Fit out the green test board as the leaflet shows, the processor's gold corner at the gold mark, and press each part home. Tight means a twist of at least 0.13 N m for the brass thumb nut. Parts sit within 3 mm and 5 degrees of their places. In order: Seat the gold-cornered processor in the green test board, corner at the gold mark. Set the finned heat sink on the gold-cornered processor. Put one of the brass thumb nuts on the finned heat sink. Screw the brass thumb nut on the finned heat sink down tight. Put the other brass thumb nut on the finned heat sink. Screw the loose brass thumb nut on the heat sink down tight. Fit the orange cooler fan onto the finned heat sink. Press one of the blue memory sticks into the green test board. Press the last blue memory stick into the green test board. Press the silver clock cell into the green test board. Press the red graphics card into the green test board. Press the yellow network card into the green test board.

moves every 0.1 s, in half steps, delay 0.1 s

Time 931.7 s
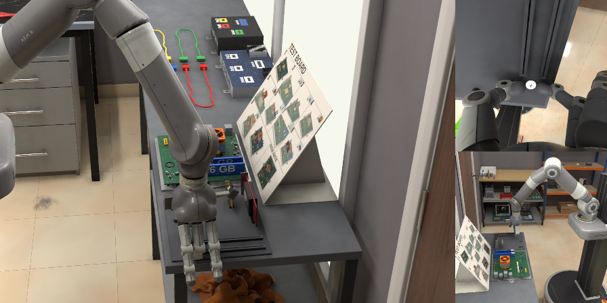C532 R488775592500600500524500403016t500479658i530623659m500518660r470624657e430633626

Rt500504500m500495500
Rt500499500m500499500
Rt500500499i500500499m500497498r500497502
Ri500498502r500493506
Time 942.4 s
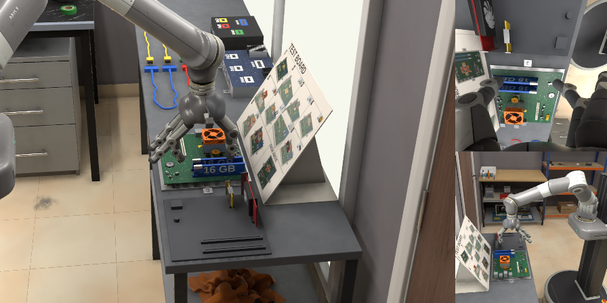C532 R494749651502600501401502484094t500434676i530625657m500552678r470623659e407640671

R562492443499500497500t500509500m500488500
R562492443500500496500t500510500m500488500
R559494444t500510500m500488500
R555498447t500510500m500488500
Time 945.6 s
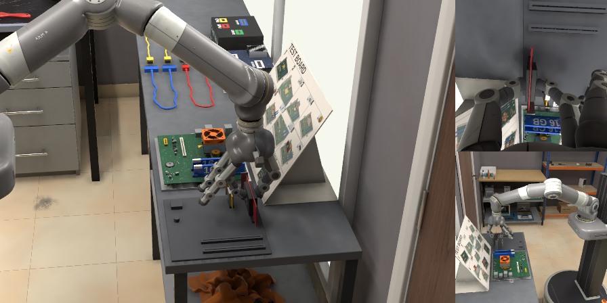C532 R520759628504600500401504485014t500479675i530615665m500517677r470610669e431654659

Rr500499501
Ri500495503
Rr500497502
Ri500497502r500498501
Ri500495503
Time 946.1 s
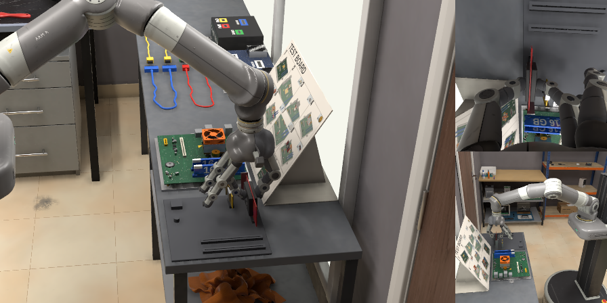C532 R520759628504600500401504485014t500479675i530607670m500517677r470608670e431654659

Rr500499501
R500496500i500498501r500497502
Ri500498501
Rr500499500
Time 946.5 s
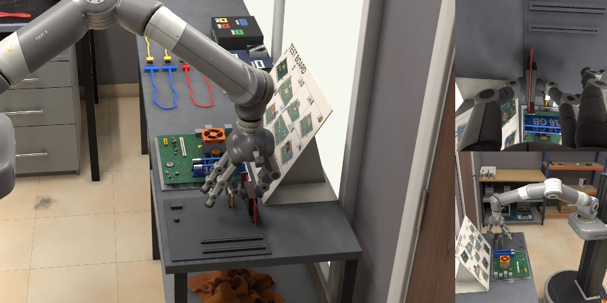C532 R520759628504600500401504485014t500479675i530603673m500517677r470605672e431654659

hold
Ri500498501r500499500
R498488499t500531484m500453471r500497502
R497466501t500535481m500449465r500495502
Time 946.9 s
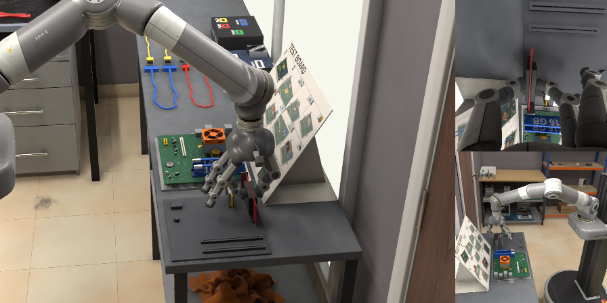C532 R520758628504600500401504485014t500480675i530601674m500517677r470604672e430654659

R489444517i500498500m500448465r500496502
R472428542t500535481
R455428569i500498501m500448464r500496502
R439442590499500502500i500496502
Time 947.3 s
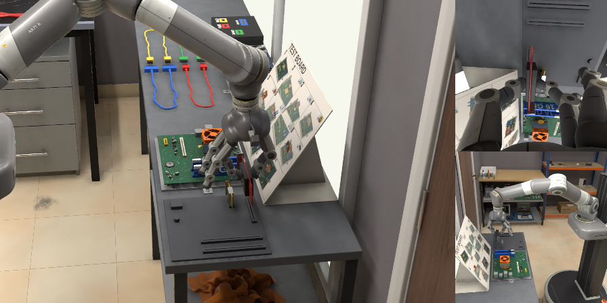C532 R515744636505600500401505485013t500480675i530599674m500517677r470599675e421645662

R431460602
R429474608500498504500
R428486609
R428496609500500504500
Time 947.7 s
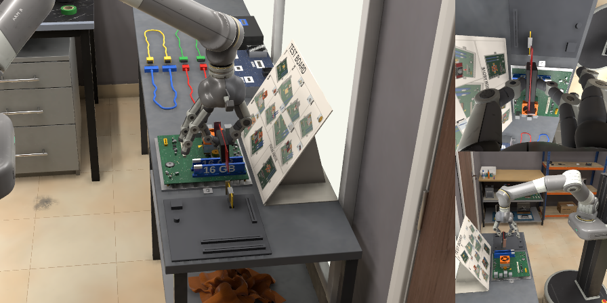C532 R499738659503600500401503484013t500480675i530595676m500517677r470596676e403638672

R427506611
R428516609500500504500e436512544
R431528602
R439542592
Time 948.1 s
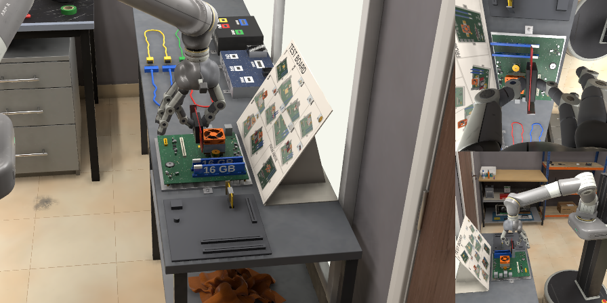C532 R483741683501600500401501485013t500480675i530595676m500517677r470596676e389640681

R453550568
R473550540
R488538516
R496518503
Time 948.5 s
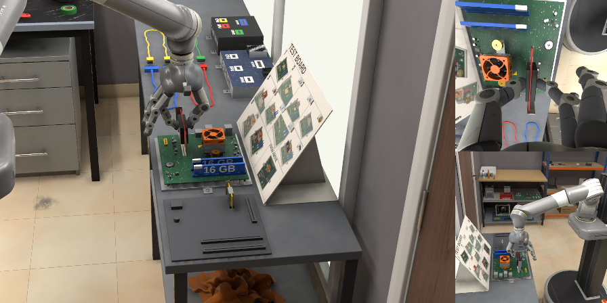C532 R476751694501600500401501485013t500480675i530595676m500517677r470596676e384645686

R500502500
hold
hold
R502500501497500505500
R504500500496500507500
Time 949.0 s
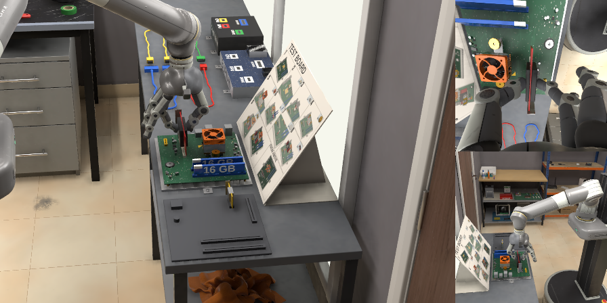C532 R476752694500600500401500485013t500480675i530595676m500517677r470596676e385646687

R504504500497500505500
R500504500
R497504501
R500506500
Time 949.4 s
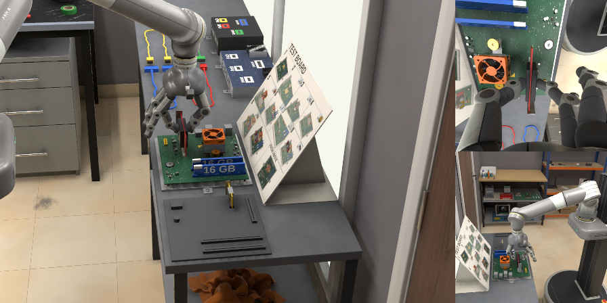C532 R476753694497600498401497485013t500480675i530595676m500517677r470596676e387648687

R500506500
R501506498
R500510496
R500514496
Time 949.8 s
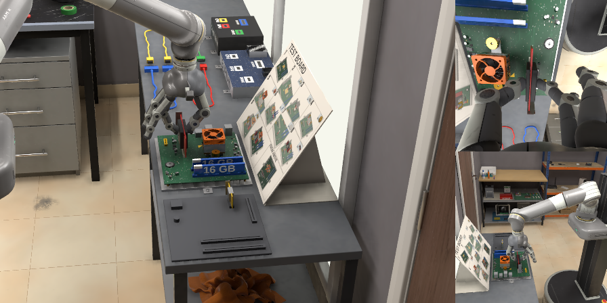C532 R476754695497600498401497485013t500480674i530595676m500517677r470596676e387648687

R501518494
R500522491
R500526491
R500530491
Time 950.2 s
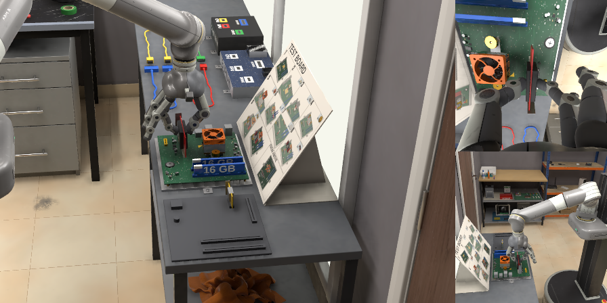C532 R476755695497600498401497485013t500481674i530595676m500518677r470596676e387649688

hold
hold
hold
R502514496
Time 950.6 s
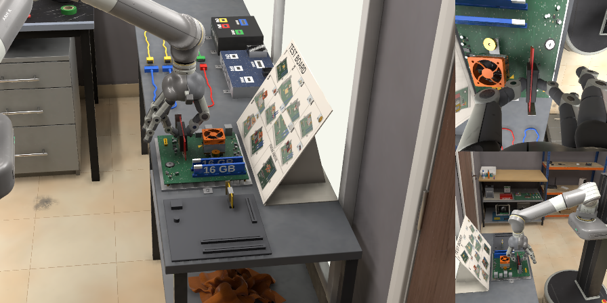C532 R476756694497600499401497485013t500482674i530595676m500518677r470596676e388649688

R501508498
R501502498
R503496499
R503496499
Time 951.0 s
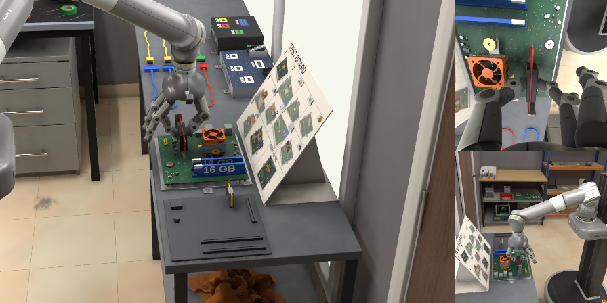C532 R476756694497600498401496485013t500481674i530595676m500518677r470596676e388649688

hold
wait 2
R504498500t500526487m500458476r500499500
Rt500509496m500484494
Rt500499500m500500501r500501500
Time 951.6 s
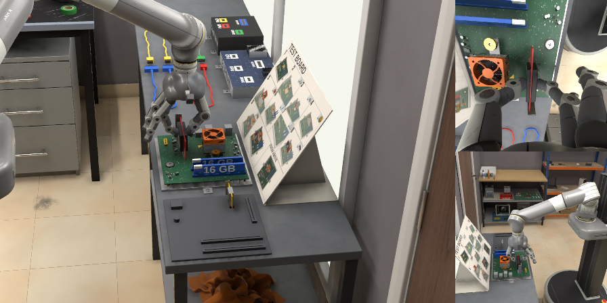C532 R476756694497600498401496485014t500481674i530595676m500518678r470595676e388649688

Rt500498500m500501500r500501500
Rt500497500m500502500
Rt500497500m500501499
hold
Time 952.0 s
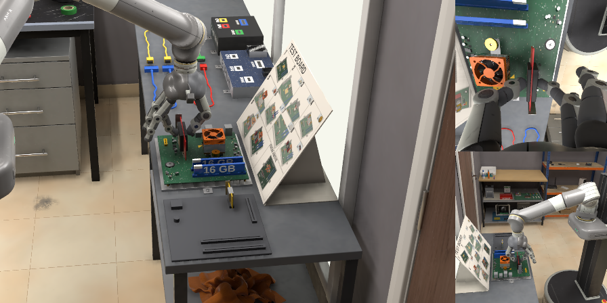C532 R477756694497600498401497485021t500478674i530595676m500522678r470596676e388649688

Rt500500499m500500499
Rt500501500
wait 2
R503478495500496500500
R507456486500492500500t500495501i500507497m500505500r500506497
R519442462500480500500t500485501i500517491m500515500r500516491
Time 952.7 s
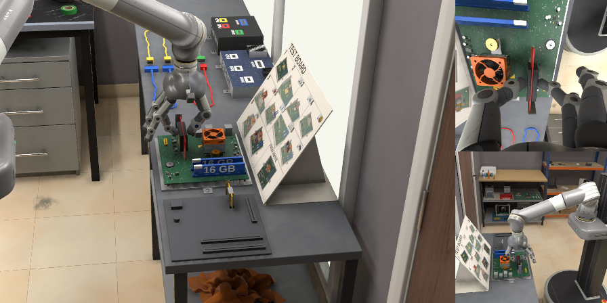C532 R477753694497600498402497483022t500478674i530595676m500523678r470596676e388646686

R530442444500464500500t500477501i500522486m500522500r500521487
R538454432500450500500t500478501i500519487m500519500r500518487
R540468428499440497500i500512491m500511500
R537480429499438497500i500508494r500508493
